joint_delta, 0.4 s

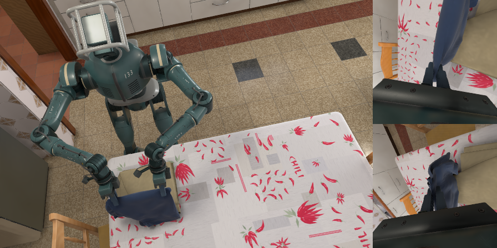R joints 92 23 -87 78 69 -75 -34, 627 -83 238, 47 6 -88, -88 -1 -47, 8. L joints 92 28 -88 81 70 -74 -35, 627 120 235, 48 -5 -88, -88 0 -48, 9. Torso joints 395. Base. Camera 1037 280 1404, -52 -1 -85, 17 98 -11

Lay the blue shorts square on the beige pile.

R480518487543465523537497 L484518480546462527542496 T499 B500500500
